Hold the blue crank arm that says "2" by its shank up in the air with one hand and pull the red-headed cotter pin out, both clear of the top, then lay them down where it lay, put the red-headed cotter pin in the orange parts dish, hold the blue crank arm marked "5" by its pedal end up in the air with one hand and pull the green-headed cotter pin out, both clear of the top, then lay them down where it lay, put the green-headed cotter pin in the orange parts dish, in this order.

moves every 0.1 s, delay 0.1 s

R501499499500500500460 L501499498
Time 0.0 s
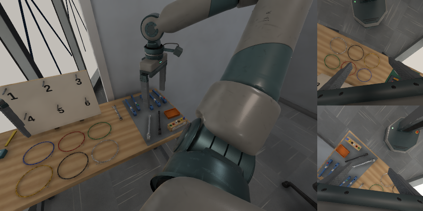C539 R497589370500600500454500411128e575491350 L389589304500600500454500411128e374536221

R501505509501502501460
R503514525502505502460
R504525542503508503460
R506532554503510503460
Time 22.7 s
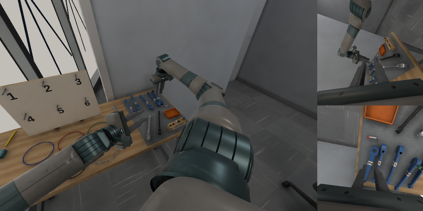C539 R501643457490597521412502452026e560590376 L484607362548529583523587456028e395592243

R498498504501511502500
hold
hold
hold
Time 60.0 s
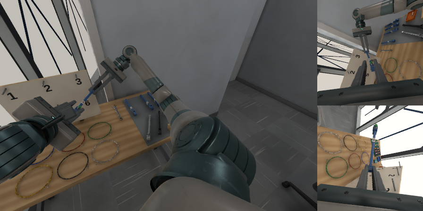C539 R419595390431549447438422508013e518607375 L431577341488540591562575475024e377575227

L486522525507506496500e500532485
L488522536506505497500e507524500
L494521545
L498519548
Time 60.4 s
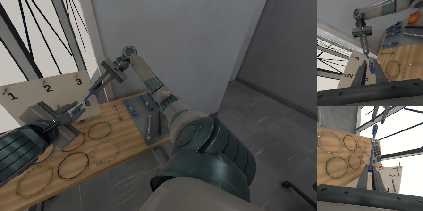C539 R419595390431549447438422508013e518607376 L427584350495534594563574477024e378583223

L499515542
L499510532
L499505518
L500502508
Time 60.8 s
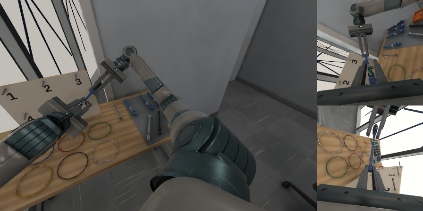C539 R419595390431549447438422508013e518607375 L426590364496533594563574477024e383586231

hold
hold
hold
hold
hold
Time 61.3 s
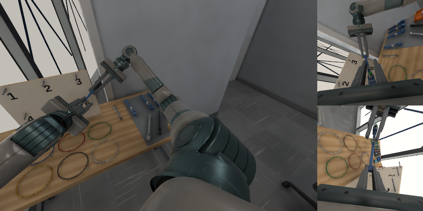C539 R419595390431549447438422508013e518607375 L426590365495533594563574477024e384586232

hold
hold
hold
L501499498500500500476
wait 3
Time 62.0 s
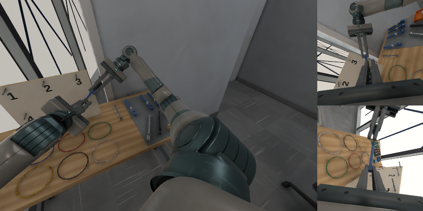C539 R419595389431549447438422508013e518607375 L426590365496533594563574477008e384586232

L501499497499499500500
L500499495498497501500
L500498493496494502500
R501498500499501501500 L500498492493492503500
L499499492491489503500
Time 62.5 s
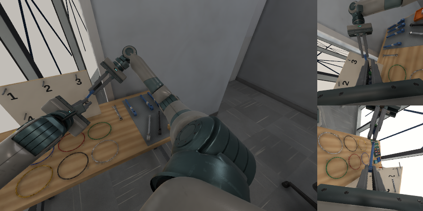C539 R419595389432549446438422508013e517607375 L426590364494535594563574477008e384586232

L499499492489487503500
R501497502 L499499492489487503500
L499498493489487504500
L499498495491489503500
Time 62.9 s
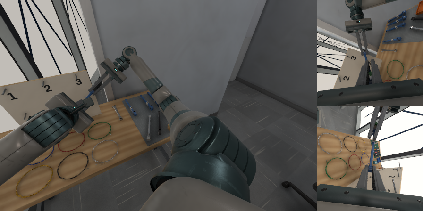C539 R419595389432548445438422508013e517607375 L426590363482543588563574477008e387581239

L500498497494492502500
L500499499496495501510
L500499498498497501509
hold
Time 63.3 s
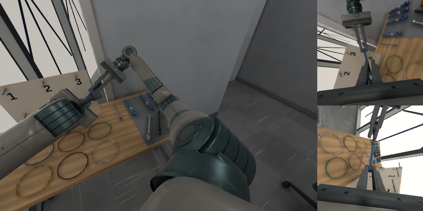C539 R419595389431549446438422508013e517607375 L425590363473549583563574477019e390576244

hold
L501497497502502499500
L502495495507508497500
L503493491511513496500
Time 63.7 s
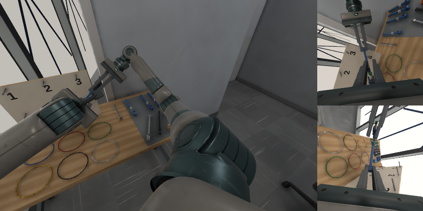C539 R419595390431549447438422508013e518607375 L425590363472549582563574477017e390576245

L504492489514517495500e477524461
L505492488515518495500e478525459
L506492488516518494500e480525458
L506492487516518494500e484527459
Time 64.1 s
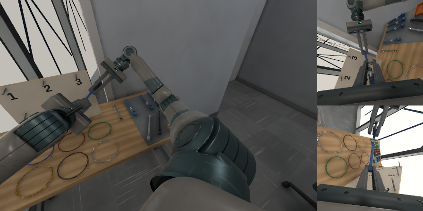C539 R419595390431549447438422508013e518607375 L426588361488539591563574476017e384582234

L505492487516518494500e486524460
L505491486516518495500e489525462
L504491486516518495500e493525466
R501498498 L504492486515518495500e495523470
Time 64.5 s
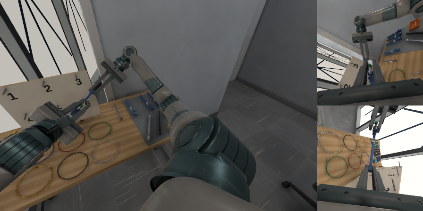C539 R419595390431549447438422508013e518607375 L428586357509523597563574477017e379590221

L504492486515518495500e495515474
L503493488513514495500
hold
L501497495504504498500
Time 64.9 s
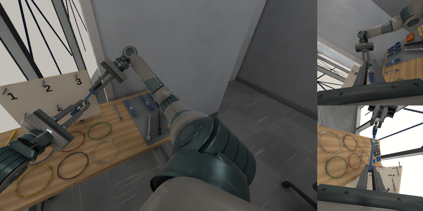C539 R419595390431549447438422508013e518607375 L429584353529506596563574476017e377597212

hold
hold
hold
L500498499500500500483
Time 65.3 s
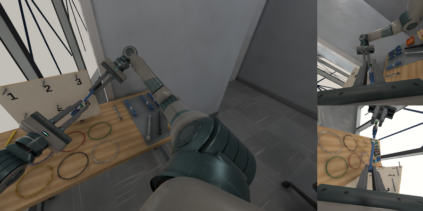C539 R419595390431549447438422508013e518607375 L429584352532502595563574477017e376597210

hold
hold
L501499498
hold
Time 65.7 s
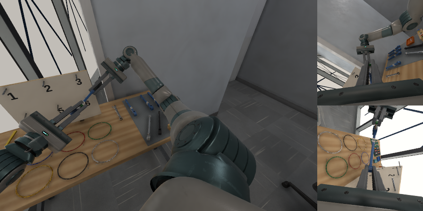C539 R419595390431549447438422508013e518607375 L429583352532502595563574477008e376596210

L502499499499498501500
L502498500497496501500
L504496501496495501500
L506494500497496500500
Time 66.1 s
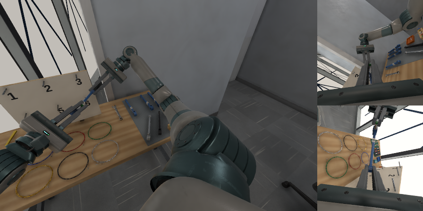C539 R419595390431549446438422508013e518607375 L429583353530504595563574477008e377597211

L509492500
L512490499
L514489499
L514488499
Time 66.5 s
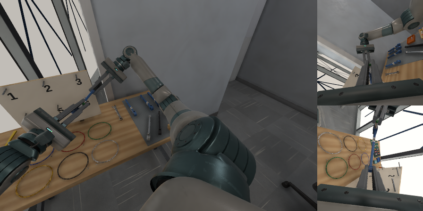C539 R419595390432548445438422508012e518607375 L432582353527507596564574477008e379599213

L510491499
hold
R501497498498500500500
hold
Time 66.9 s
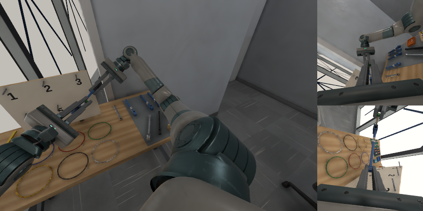C539 R419595390431549447438422508013e518607375 L435579353527506596564573477008e380599215

hold
hold
R506499508505501501500
R511501517512503501500
R517502527518504500500
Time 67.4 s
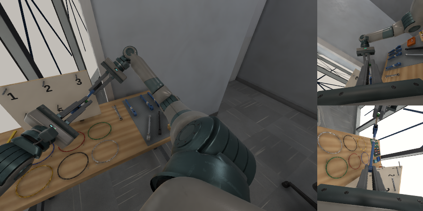C539 R419595390431549447438422508013e518607375 L435579353527506596564573477008e380600215

R520503531521504500500 L502500498499500501500
R522503533522504499500 L504505501496501503500
R522502534523504499500 L506512505493503507500
R522503535523505498500 L508518508490505509500
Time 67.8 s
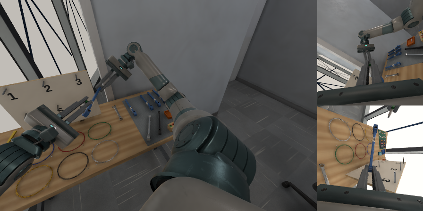C539 R426597401429561466438422490013e528602378 L435580354528509596562574475008e379596217

R523504535522504496500 L509520509488506511500
R523505534522504494500 L510522509487507512500
R524506534521504492500 L510523509487507512500
R524507534521504490500 L510524509487507512500
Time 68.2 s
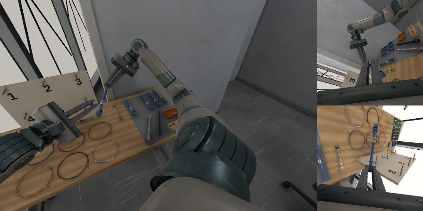C539 R432599412430570485434429475013e534599379 L438586357532522592553577464008e376584220

R525507534520505489500 L509524509486507513500e504428527
R526506534520505488500 L509523509486507513500e510426531
R527507533519504488500 L508523509486507513500e516425531
R528506531518504486500 L509523508487506513500e523430533
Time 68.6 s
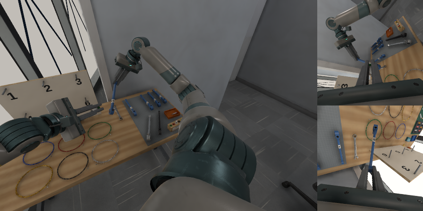C539 R441602425441580510423449461013e543592380 L441596361535542584536576446008e378557231

R530507529517504484500 L508524508487506513500e529438535
R531506527515504482500 L509524509488507513500e531456535
R531506526515504481500 L509525511490508513500e529478533
R531509526514504481500 L511526512493510512500e524503530
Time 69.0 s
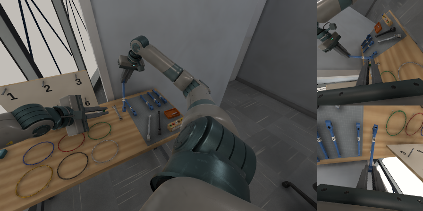C539 R449605434455585527415469457013e545588381 L443603364534556575523573435008e384542239

R529516525513504482500 L513527513496512511500e519522526
R521531524509503486500 L514527514501514510500
R509545523503502491500 L514526515505515508500
R496552529497501494500 L514525515509515507500
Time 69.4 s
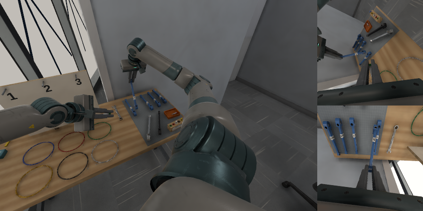C539 R459613444476587542409495458012e546586381 L447613369535565567502571429008e391549248

R487551536493500495500 L514525515510515506500
R482550538490500495500 L514524515511515505500
R481556536490500495500 L513524516510515505500
R484561531490500495500 L513523516510515505500
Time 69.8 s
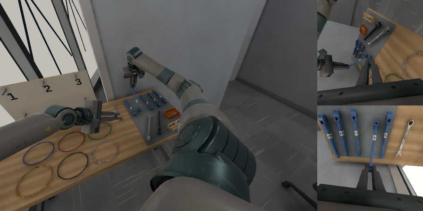C539 R456627455481591536409497458012e534590382 L451620374542562567488577437008e393562251

R487563525491500496500 L514522515510515506500
R491557516492500496500 L513521513510514506500
R495547509495500497500 L512520511509513505500
R497529503 L509514507506509503500
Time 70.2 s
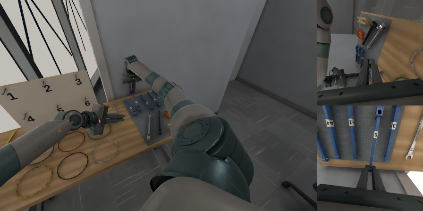C539 R451647464486596524409497459012e514592381 L456628379550557565473582449008e400579253

L505507503
L503501500502501501500
hold
hold
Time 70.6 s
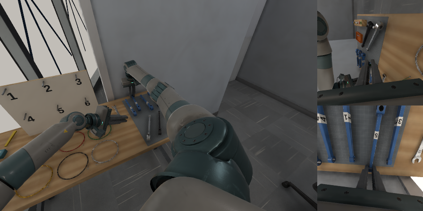C539 R451655465488597521409498459013e507592380 L458632382554555564467583456008e405585255

hold
R500499499501500500517
hold
hold
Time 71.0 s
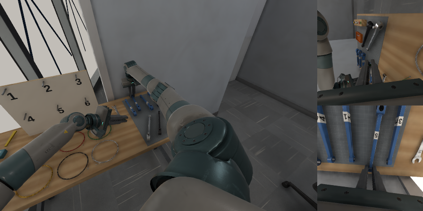C539 R451655466488597522409498458027e507592380 L458632382553555565467584456008e404585255

hold
R501488498 L500498498
R501472498
R501455493499499501500
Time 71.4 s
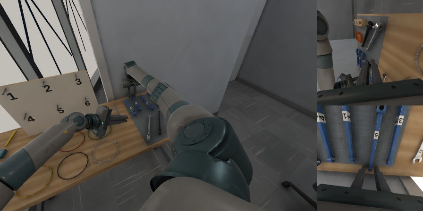C539 R450655466488597522409498459030e508592380 L458632382553555565467584456008e404585255

R501446483498496501500
R501449467496492502500
R501460451495487502500
R501472438493483503492
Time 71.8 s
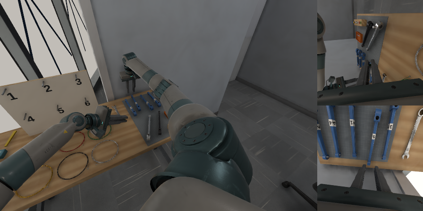C539 R450640462486597520411497455030e513589382 L457632382553555565467584456008e404585255

R501478432492482503500
R501481429491481503500
R501481428491481503500
R502481428491480503500e532497499
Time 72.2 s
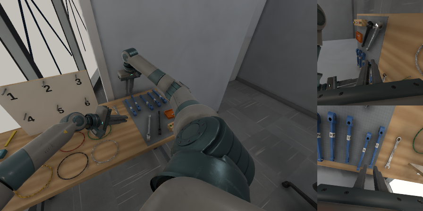C539 R450632442480597511421491440022e525592382 L457632382553555565467584456008e404585255

R502481428491480503500e531490501
R503480428491481503500e531482503
R502480427490481503500e526481503
R502481427490481504500
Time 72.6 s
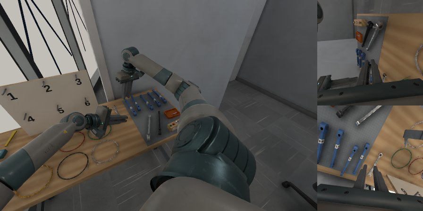C539 R450625416476597496438482424022e539588382 L457632382553555565467584456008e404586255

R502481428490481504500
R501492433491482503500
R498511441493486502500
R496527455495490502500
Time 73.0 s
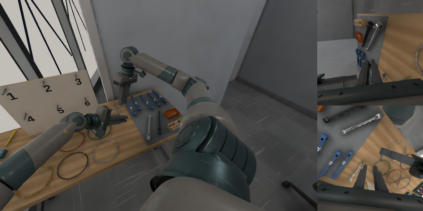C539 R451620396474595484453473416022e543586382 L457632382553555565467584456008e404585255

R495534469496495501500
R496527482
R498516491
hold
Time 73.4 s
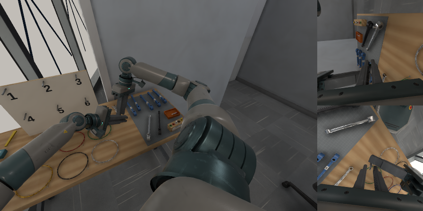C539 R449630384475594477461469413022e545591380 L457632382553555565467584456008e404585255

hold
hold
hold
R500499499500500500478
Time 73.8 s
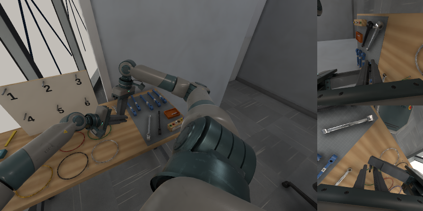C539 R449631384475594477461468414022e545591380 L457632382553555565467584456008e404585255

hold
hold
hold
L501498498500500500518
hold
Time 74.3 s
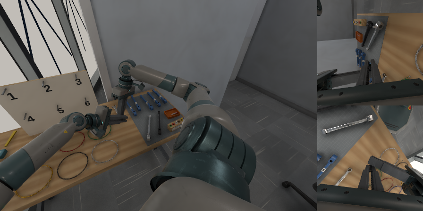C539 R449632384475594477461468414007e545592380 L457632382553555565467584456008e404585255

hold
R501498498
L495494492
L486484481
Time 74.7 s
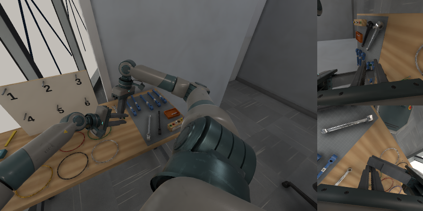C539 R449632384475594477461468414007e545592380 L457632382553555565467584456026e404585255

R504500507501503499500 L477472470500500500514
R509501522502508496500 L471461463
R516503539503514493500 L470454461
R521505551504518491500 L472448462
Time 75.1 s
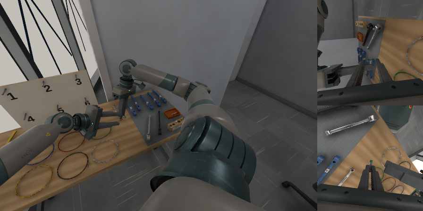C539 R450632388476595479456470415007e546591380 L450623373553555565467584456040e395580248

R523506557505520491500 L475446466e469467470
R524506559505521490500 L478447470e475468475
R525506559505522490500 L484457476e483477482
R525505559505522490500 L491473485e491488489
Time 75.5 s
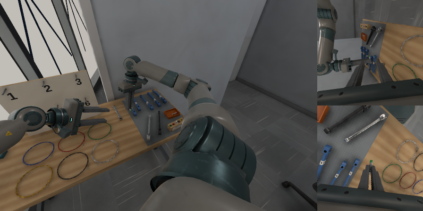C539 R458634407482598487436479426007e546588381 L441607363552555565467583456040e383569238

R525505559505522490500 Le497495496
R525506559505521489500
R524510557505521489500 L500499498
R523517554505520490500
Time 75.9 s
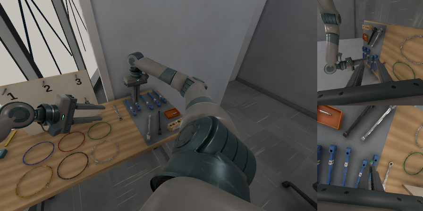C539 R467637429493600495416491446007e539586383 L440602360553555565467583456040e380565234

R519528543505516492500
R512542527504510495500
R506548512
R502543503
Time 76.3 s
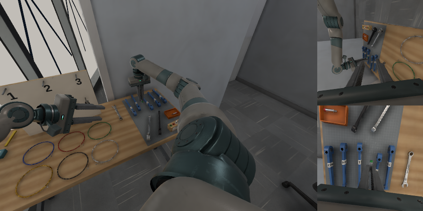C539 R471646440499600499409499458007e535588383 L439602360553555565467584456040e380565234

R501530499
hold
hold
hold
